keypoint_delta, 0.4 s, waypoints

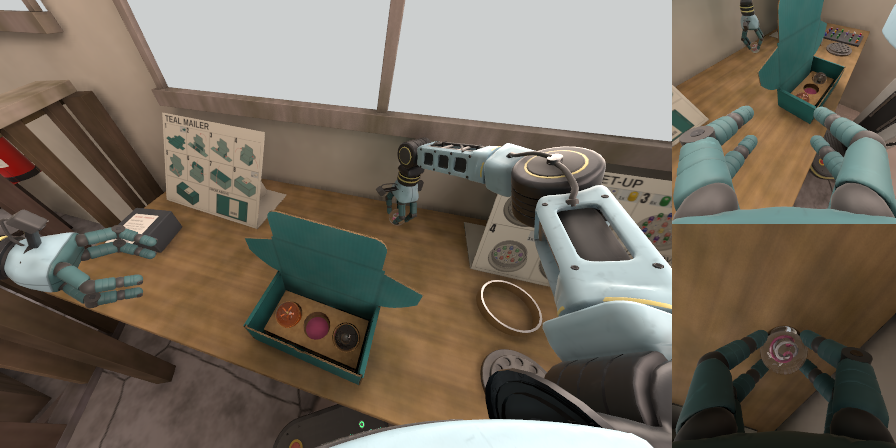R 204 513 529, 0 100 0, -26 0 97, 31, tips 19 -23 130, 19 24 131, -19 24 131, -19 -24 131. L -336 329 212, 84 50 23, 26 0 -97, 62, tips 18 39 130, 19 -39 131, -19 -39 131, -19 39 131. Base. Camera 1352, 0 73 69, 100 0 0

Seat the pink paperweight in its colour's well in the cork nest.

R500424500496500514503500485t500513496i500479492m500478491r500523491 L500500500t500500500i500499500m500500500r500501500 B500500500
